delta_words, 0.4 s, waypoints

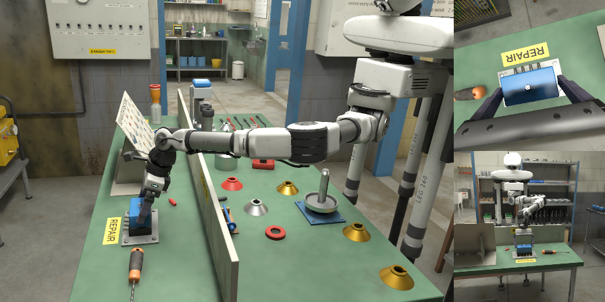R -225 540 859, -38 92 -7, -19 0 98, 110. Base. Camera 608, 1 38 92, 100 -3 0

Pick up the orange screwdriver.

R right 23 up 61 near 13 tipaway 3 ccw 13 tipright 3 close 8 B500500500
